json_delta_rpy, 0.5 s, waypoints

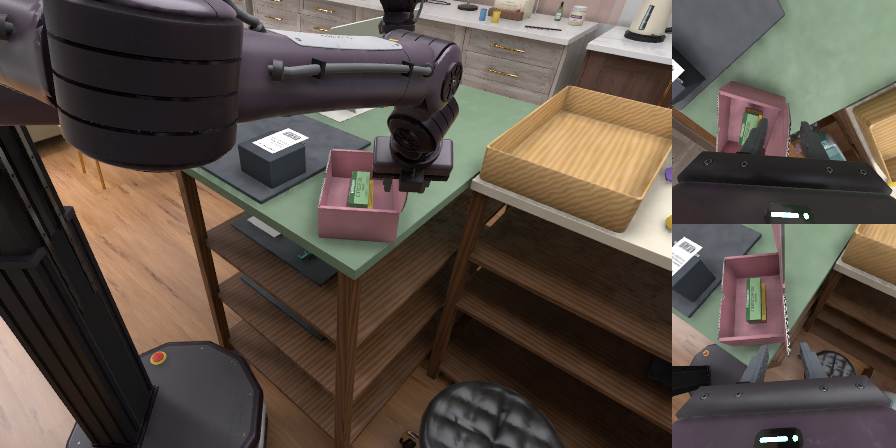R 572 -39 169, 10 57 -82, 99 -15 1, 45. L 610 283 192, 2 -18 -98, 100 8 1, 46. Base. Camera 417 -625 544, 6 79 -61, 100 -6 1

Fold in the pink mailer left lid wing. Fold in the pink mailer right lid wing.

{"right": {"position": {"x": 0.3, "y": 0.8, "z": 0.2}, "rotation": {"roll": 0.0, "pitch": 0.1, "yaw": 0.0}, "grip": 0.00}, "left": {"position": {"x": 0.8, "y": 0.9, "z": 0.0}, "rotation": {"roll": 0.0, "pitch": 0.1, "yaw": 0.0}, "grip": 0.00}, "base": {"forward": 0.0, "left": -0.1, "turn_left": 0.0}}
